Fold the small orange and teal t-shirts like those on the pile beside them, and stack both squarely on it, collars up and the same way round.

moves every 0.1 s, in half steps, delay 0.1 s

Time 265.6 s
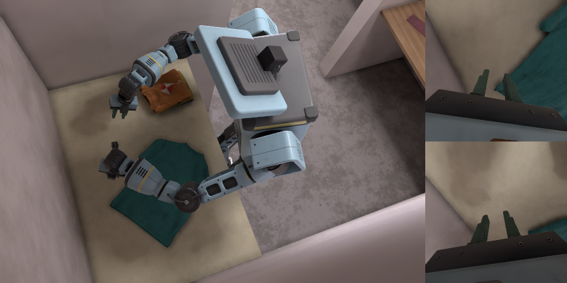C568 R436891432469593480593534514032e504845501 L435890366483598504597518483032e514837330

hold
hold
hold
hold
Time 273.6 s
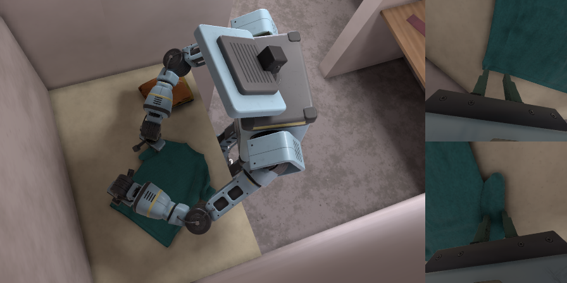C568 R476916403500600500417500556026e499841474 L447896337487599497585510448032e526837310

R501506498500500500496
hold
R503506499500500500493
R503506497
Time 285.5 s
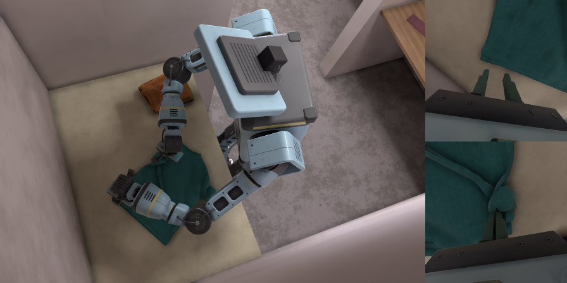C568 R490910393484598511419481555002e499838463 L447896337487599497585510448032e526837310

R475502516509500514500
R475504516510500513500
R474504518510500513500
R474506518508500514500
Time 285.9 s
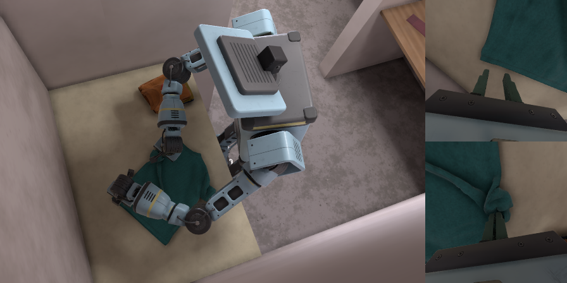C568 R485910396476596517421471554002e499837462 L447896337487599497585510448032e526837310

R477506515508500512500
R486504509506500507500
hold
hold
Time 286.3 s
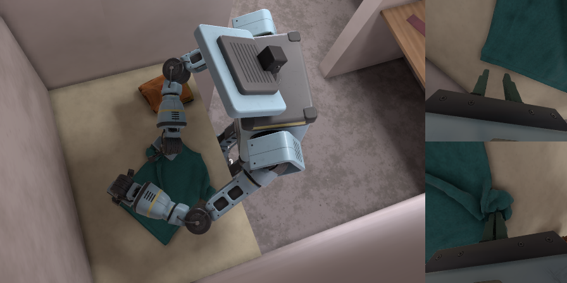C568 R482911399470593521423463552002e499836461 L447896337487599497585510448032e526837310

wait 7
R490502509
R481502516
R475502520
R475502520499500502500
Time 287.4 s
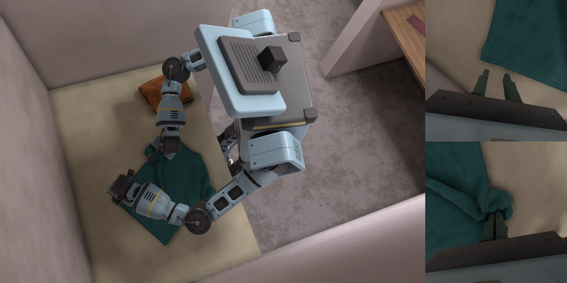C568 R479912401470593521423463552002e498836463 L447896337487599497585510448032e526837310

R478502519
R478500519
R478500519
R478502519
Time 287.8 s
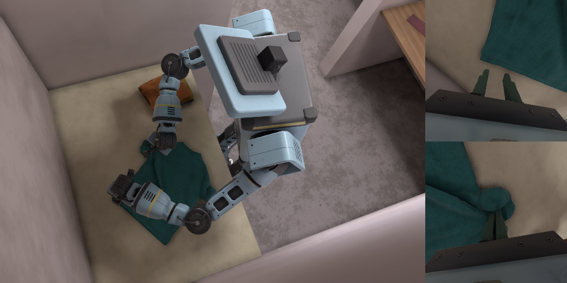C568 R474912405469593521423463552002e497835466 L447896337487599497585510448032e526837310

R477504521
R478502517
R487500510
hold
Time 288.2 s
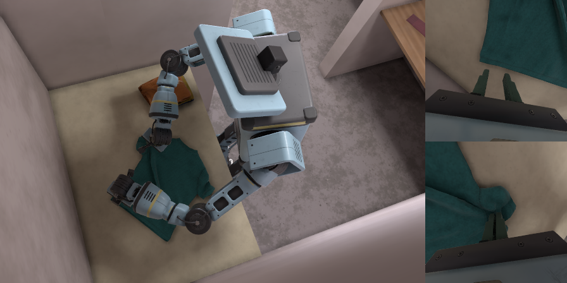C568 R469912409469593521423463552002e496834470 L447896337487599497585510448032e526837310

hold
hold
hold
L497502501
L488516508499502497500
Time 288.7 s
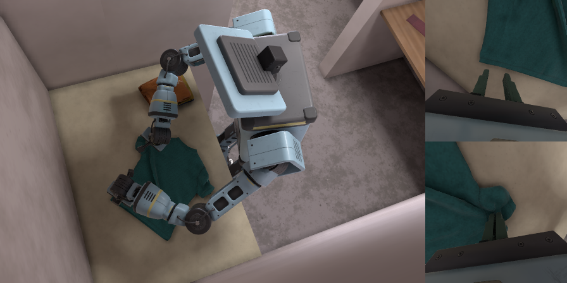C568 R469912409469593521423463552002e496834470 L447896337487599497585510448032e526837310

L476530517500504494500
L472536521502502490500
L476534518502502490500
L481532516503504493500
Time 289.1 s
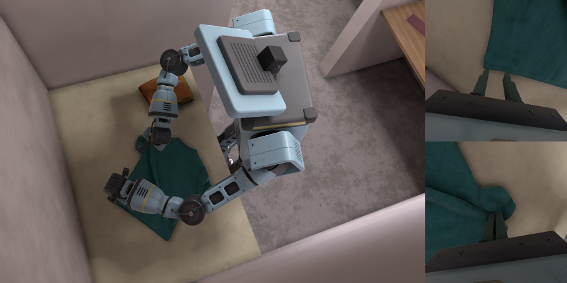C568 R469912409469593521423463552002e496834470 L441904341493600498584505446032e519837321

L485528511503502493500
L490528509501502492500
L493526506500504494500
L497524503501502496500
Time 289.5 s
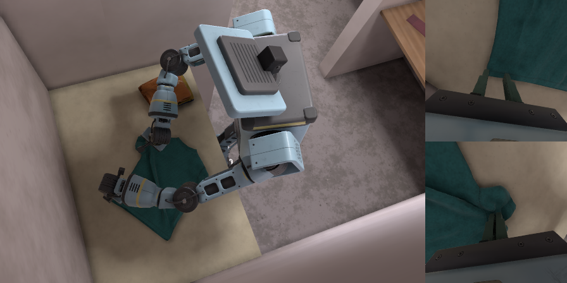C568 R469912409469593521423463552002e496834470 L439910343499600500583501444032e514836331

L500522500
L503520499
L502518501
L500512500
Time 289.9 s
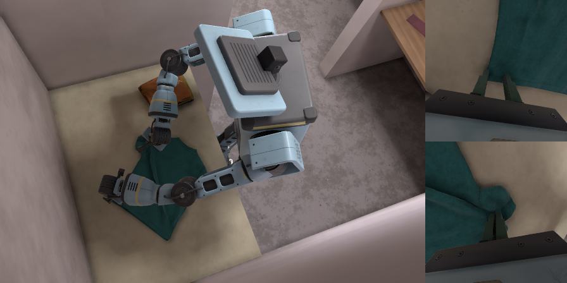C568 R469912409469593521423463552002e496834470 L439914343500600500583500444032e513837335

hold
hold
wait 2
L500504500
L500506500
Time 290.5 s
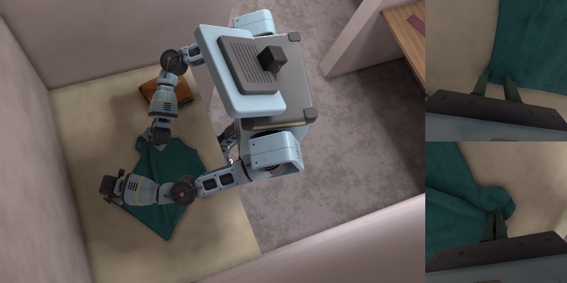C568 R469912409469593521423463552002e496834470 L439915344500600500583500444032e513837335

L500508500
L500508500
L500508500
hold
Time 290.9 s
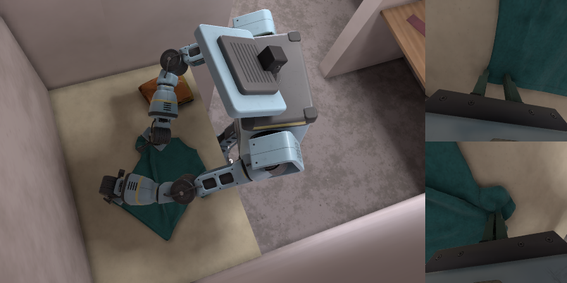C568 R469912409469593521423463552002e496834470 L439916343500600500583500444032e512837337

hold
L503506499500500500492
L503506497
L506506496500500500490
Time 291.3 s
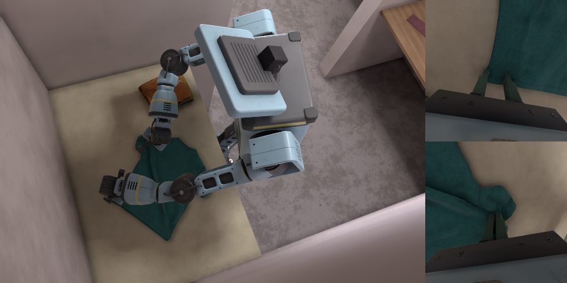C568 R469913409469593521423463552002e496835470 L439916343500600500583500444025e512837337

L506506496500500500493
L508508497500500500490
L508506497
L508506495500500500496
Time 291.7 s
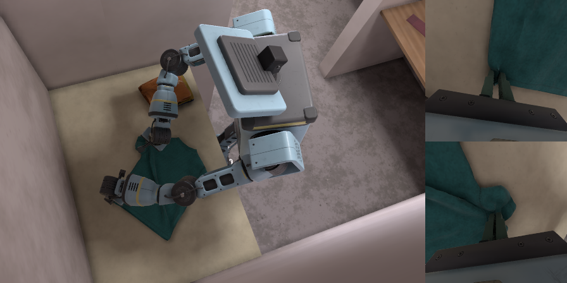C568 R469912409469593521423463552002e496835470 L440916343499600500583500444011e514838334

L507506494
L507508494501500498495
L509508493
hold
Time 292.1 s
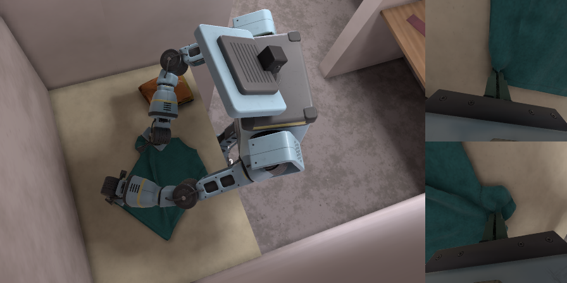C568 R469912409469593521423463552002e496834470 L441916342500600500583500444003e515839332

hold
hold
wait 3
L500504494
L495502492
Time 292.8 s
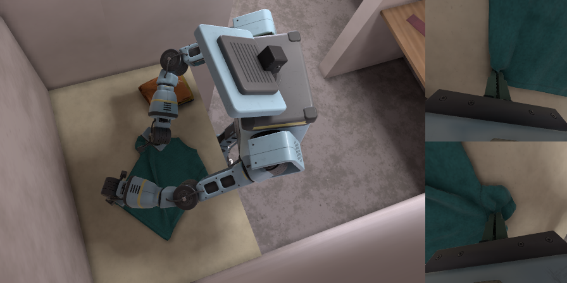C568 R469912409469593521423463552002e496835470 L441916342500600500583500444003e515839332

L491500490
L488498491
L490496494
L491494495
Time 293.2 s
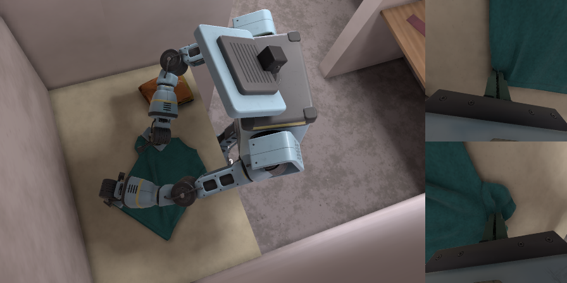C568 R469912409469593521423463552002e496834470 L439915340500600500583500444003e512836335

L493496495
R500502500500500500510
R499502502500500500506 L498500499500498500500
R499500502
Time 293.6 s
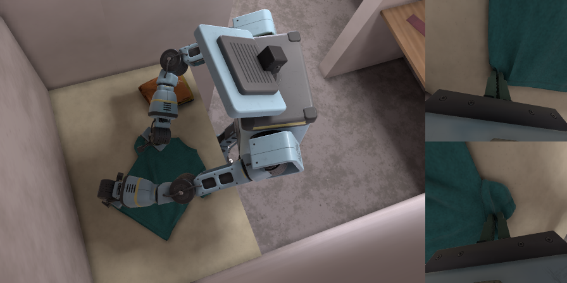C568 R469912409469593521423463552007e496834470 L438914339500600500583500444003e511835337

hold
R500500500500500500509
R500500500
R499498502500500500511
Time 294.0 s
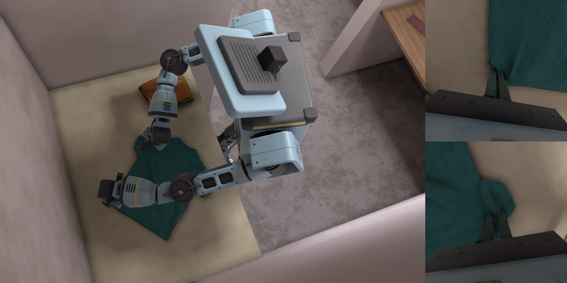C568 R469912410469593521423463552016e496834470 L438914339500600500583500444003e511835337

R497498503
R495496502
R496494500496496494500
R496492499492492486503
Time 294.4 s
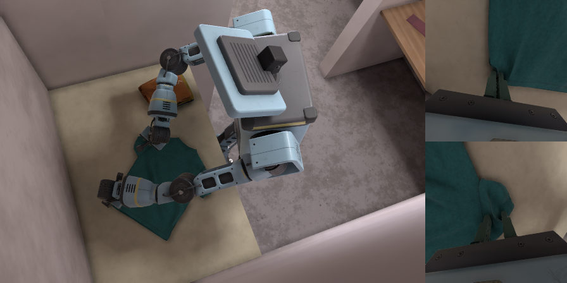C568 R468911410470593519422464551023e495834471 L438914339500600500583500444003e511835337

R494490498490490481500
R489484500490492481500
R487480499489492483500
R486476499489490483500
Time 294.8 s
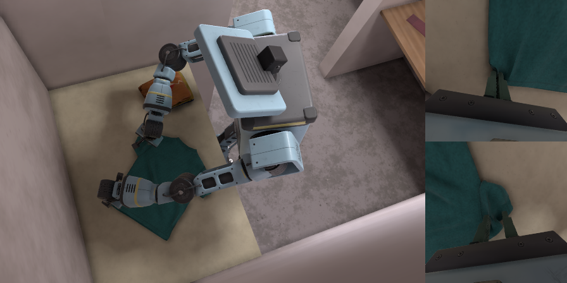C568 R466909410481597512416477549026e494832474 L438914339500600500583500444003e511835337

R483472500489490483500
R481470499489492483503
R485476501492494486500
R489482500495496492500
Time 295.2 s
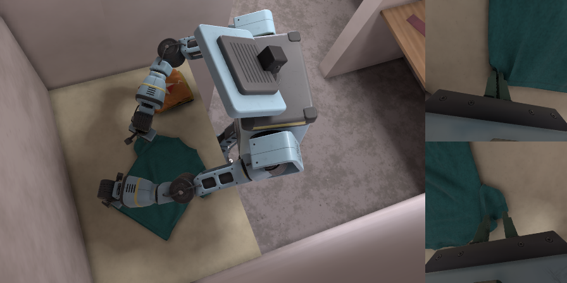C568 R462902410494600503410493543029e492829478 L438914339500600500583500444003e511835337

R497486490495492492500e484456492
R497486490495492492500e470404478
R486484503498500495500e475394475
R485490511e488440487
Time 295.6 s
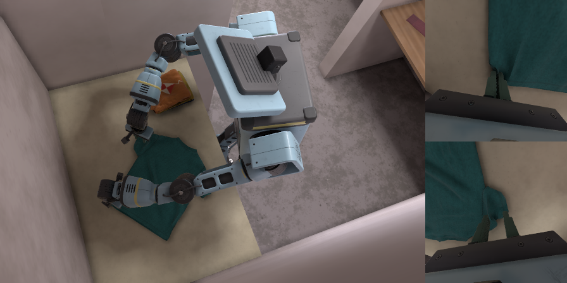C568 R461899409499600500409499540029e488813475 L438914339500600500583500444003e511835337

Re497482497 L499500502
hold
hold
hold
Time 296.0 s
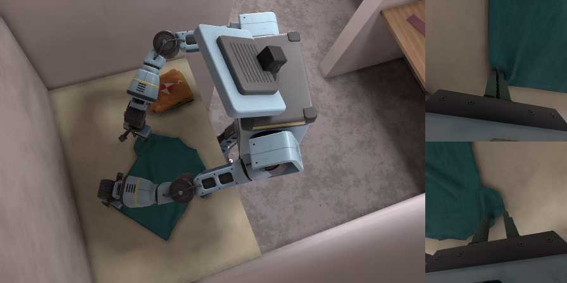C568 R460899410500600500409500541029e488811474 L438914339500600500583500444003e511835337

hold
R500518504500508500500
R499536508500514500500
R498542510500518500500
R499536508500518500500
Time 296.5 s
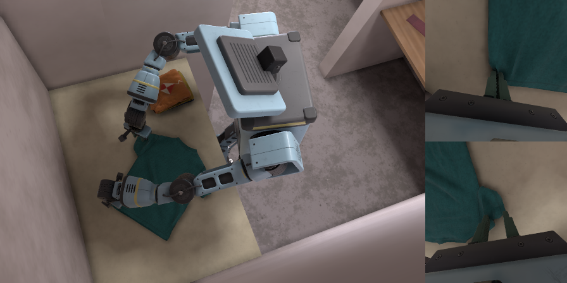C568 R460904411500600500412500547029e488815474 L438915339500600500583500444003e511835337

R500532506500518500500
R500528504500516500500
R499526502
R500522500
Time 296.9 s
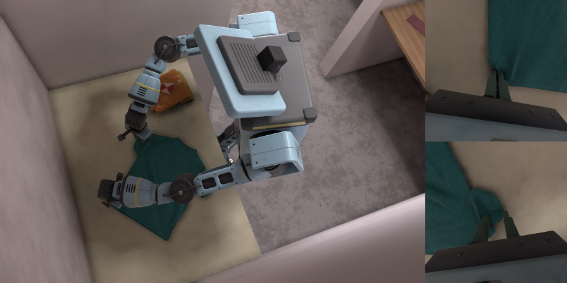C568 R460910412500600500418500558029e489819474 L438914339500600500583500444003e511835337

R501520498498500499500
R501516498
R500508500
R500504500
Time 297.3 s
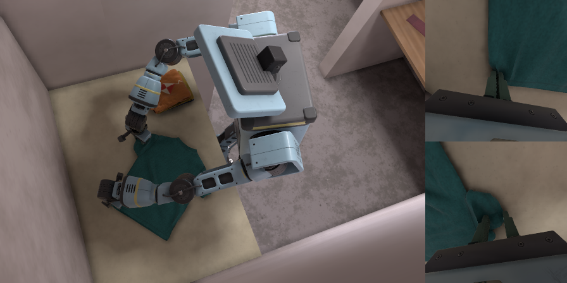C568 R460914412500600499419501558029e490821473 L438914339500600500583500444003e511835337

hold
hold
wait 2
R500502500
R500504500
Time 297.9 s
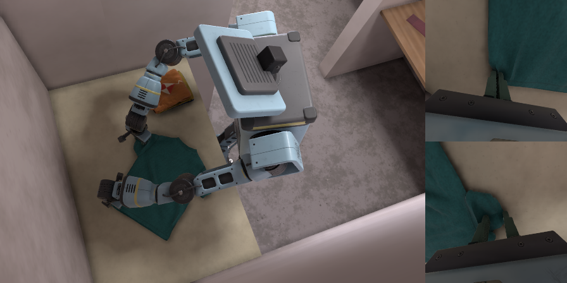C568 R460915412500600499419500558029e490822473 L438914339500600500583500444003e511835337

R500508500
R500508500
R500506500
R500506500
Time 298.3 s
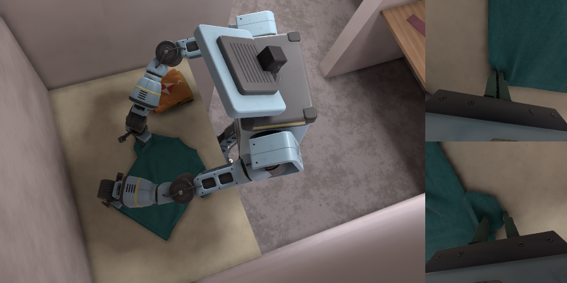C568 R460916412500600499419501558029e491823472 L438914339500600500583500444003e511835337

R500506500
R500508500500500500493
R503508499
R504506500502500501490
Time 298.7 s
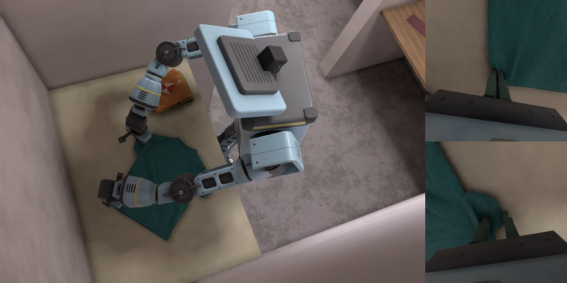C568 R460916412500600499418501558022e491823472 L438914339500600500583500444003e511835337

R504506500
R504506500500500500491
R505506498
R504506500500502500497
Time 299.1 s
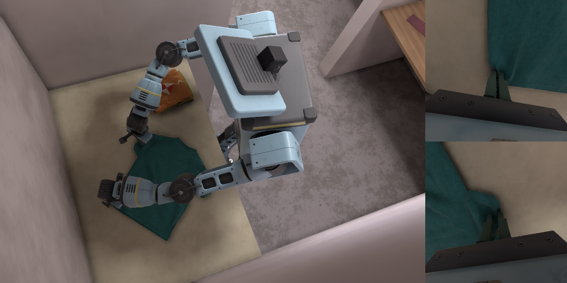C568 R461916411500600499418500558010e491823472 L438915339500600500583500444003e511835337

R505506498
R505506498
R508506497
R508506497
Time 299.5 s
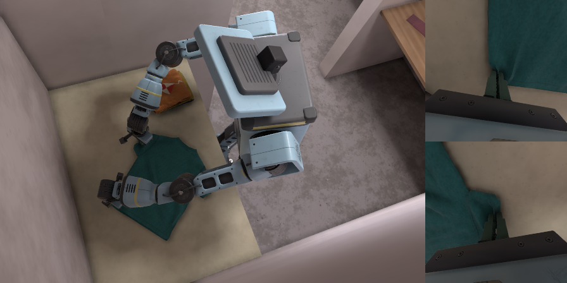C568 R462916411500600499419500559005e491823472 L438915339500600500583500444003e511835337

hold
hold
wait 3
R493488502502502501500 L498494499500500504500
R484470502503504503495 L499488497502500507500
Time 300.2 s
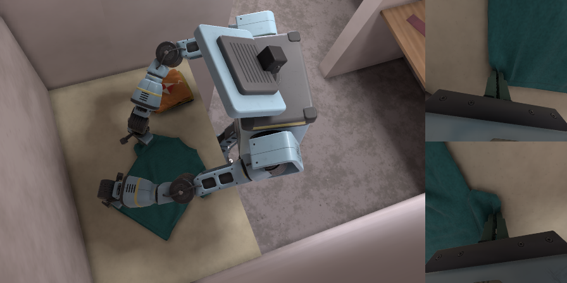C568 R462916411500600500419500559005e491823472 L438914339500600500583500444003e511835337

R480460501504504506500 L502484494503500508500
R492460499505504504500 L503484497505498508500
R504462495504506506500 L505484498505498508500
R516462493504508506500 L508482497503498510500
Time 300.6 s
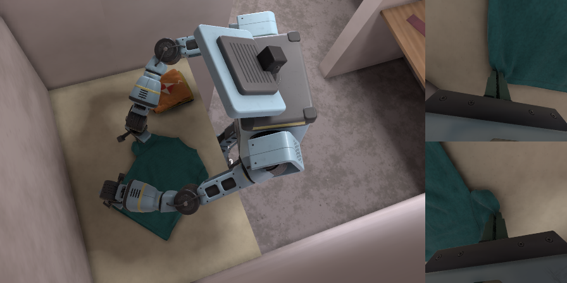C568 R459908411496600503421495561003e489818472 L438911339494600502583507445003e516838328

R527464487502508505500 L511484494503498510500
R535466481502506505500e496468494 L514484492503498508500
R540470479504506506500 L516486493505498508500
R543472478504508506500 L516486493505498510500
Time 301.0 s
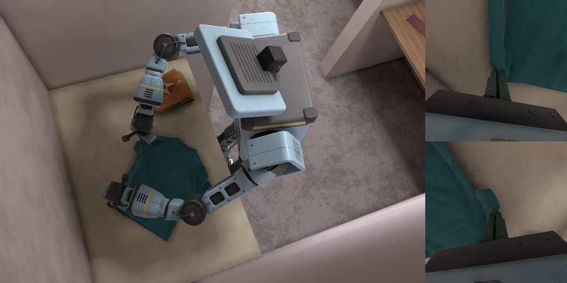C568 R466899407490599505425489565003e488810471 L441906337486599505583515447003e523840316

R545478477504508506500 L518492492503498510500
R546480475503506508500 L516490491503498510500
R546488475503506508500 L517492489505498508500
R546494475502508505500 L517494489505498508500
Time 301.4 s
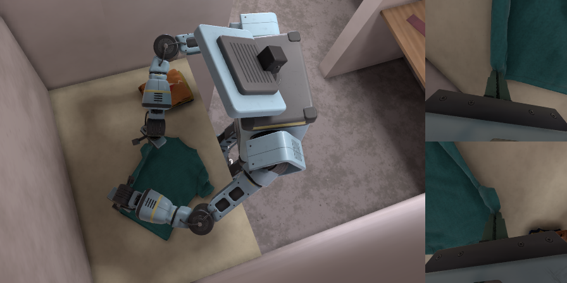C568 R476895402485598508429483569003e488807466 L445904335479597507583522448003e530842309

R548496476502508505500 L519498490503498508500
R546498475502506507500 L519500490503498508500
R545502477503506508500e508496462 L516500491503498510500
R545508477504506506500e511500459 L516502491503498510500
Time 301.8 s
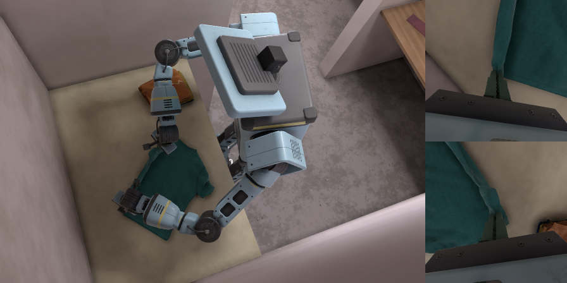C568 R487894396480597511434479572003e490807459 L449904333472596509582528450003e537843303

R543514478502506505500 L516504491503498508500
R543518478502506507500 L516506491505498508500
R543526478503508508500 L516512491505498510500
R541532477503508508500e522538461 L516514491505498510500
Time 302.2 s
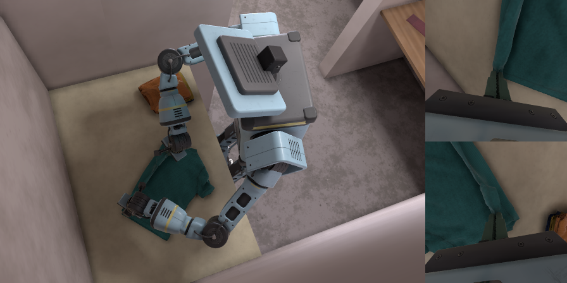C568 R496898391476596514439474575003e493810450 L452905331466593511581535452003e544844299

R536536480501508509500e522552472 L514516492505498510500
R530536484501506509500e522556481 L511516494505498510500
R519532490502506507500e520548486 L508514497503500510500
R509526493500508506500e516538491 L505512498503500508500
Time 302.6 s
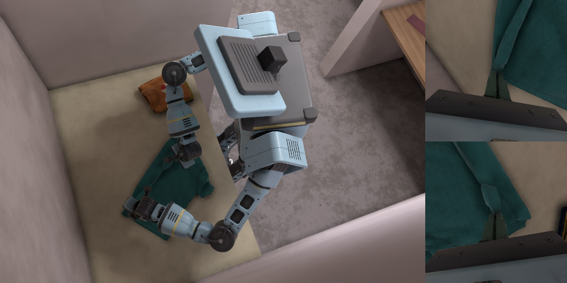C568 R502906388471594516444470577003e498821446 L455908330459590513578543454003e549845296

R507524494500508506500e513532494 L503512499503498508500
R504520495500506504500e512528496 L500512500503498508500
R501516498500506504500e511526500 L500510500503500508500
R500512500499506504500e510522502 L500506500502500505500
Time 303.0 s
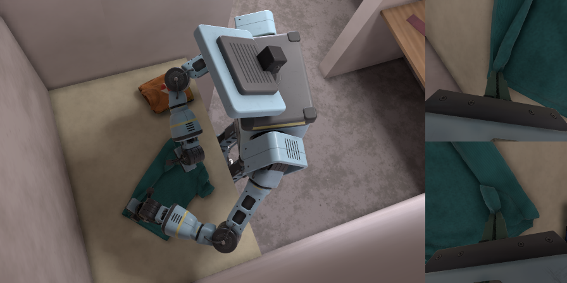C568 R503910386469593517449468580003e500826445 L455911330454588515576547456003e552846296

R502508501499504504500 L500506500501498503500
R500502500499502502500
hold
hold
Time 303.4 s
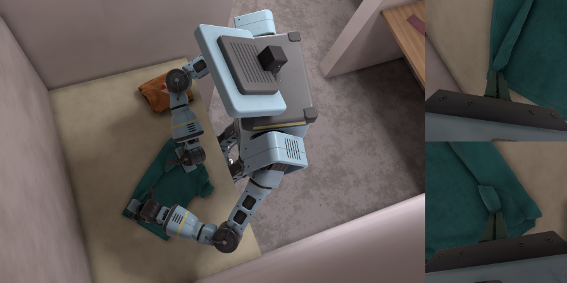C568 R503911386467593517451468581003e501829445 L455912329453587515576549457003e553847296

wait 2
R503500499500500500510 L503500499500500500510
R505498498500500500519 L508498497500500500519
R510498495 L510498495
R511498494501500498500 L510496495
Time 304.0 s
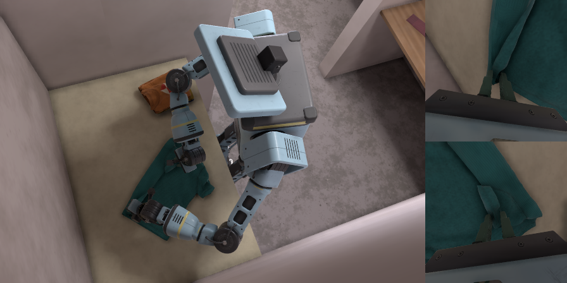C568 R504911386467593517451468581022e502829444 L456911329453587515576549457022e554846295

R513494494498500493500 L511494494
R516490493495500490504 L510490491500500500504
R516486493492498486500 L511484494
R513482490492498486500 L510482495
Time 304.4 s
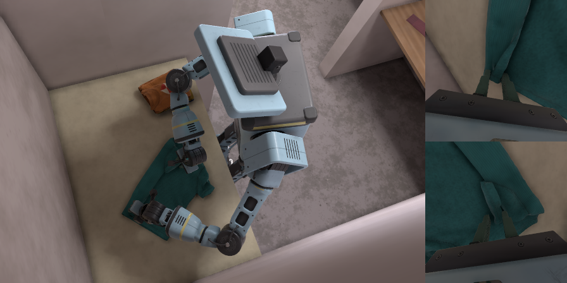C568 R507909385473595515449472582026e501829446 L459910328453587515576549457026e556845292

R508478490494498489500 L511480498497500490500
R505476491494498489503 L513478501495500481503
R499474491495500490500 L511472500492500476500
R498472489495500490500 L511472500492500476500
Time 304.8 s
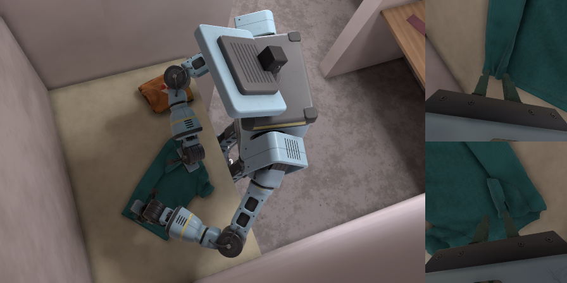C568 R509904383481598510446481582029e499827448 L461905327461591513580541456029e553842292

R498466489494498489500 L511466500492500476500
R495464490494498489503 L513464501492500476503
R489460489495500490500 L510460502492500476500
R489462489495500490500 L508460501493502478500
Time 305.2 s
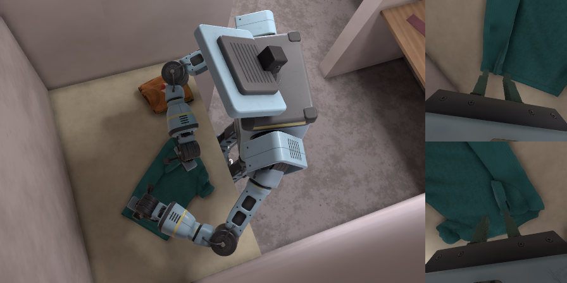C568 R508897380489599506444489582032e497824450 L464897327478597507586523454032e546838293

R492476493 L504472500497502486500
hold
hold
L500500500
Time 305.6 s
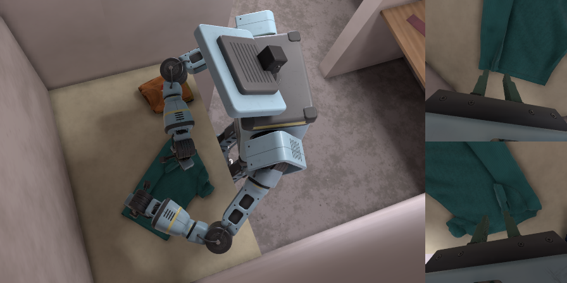C568 R507893379493600505444492583032e496823451 L465893327486599505587514453032e544837294

hold
Le502516507
Le505534519
Le507544526
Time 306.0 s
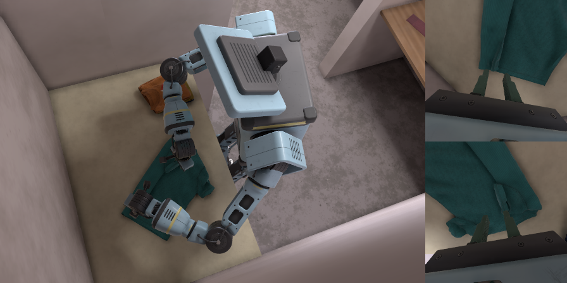C568 R507893379493600505444492583032e496823451 L465893327487599505587514453032e544841296

R500498500 Le505542530
L499504502498500499500e505544532
Le503542536
Le504544538
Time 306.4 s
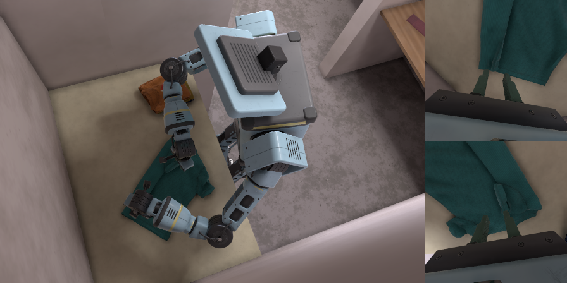C568 R507893379493600505444492583032e496823451 L465893327486599505587514453032e545847301

Le504540540
Le502538544
Le501536548
Le499532547
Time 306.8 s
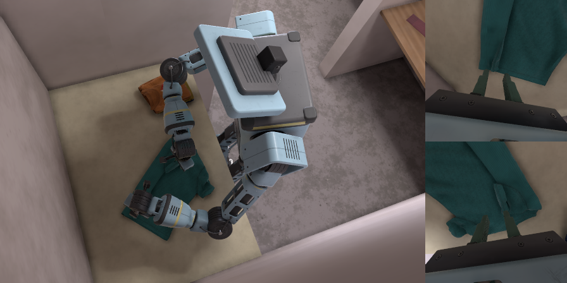C568 R507892379492600505444492583032e496823451 L465892327486599505587514453032e546858312

L502502501
hold
hold
hold
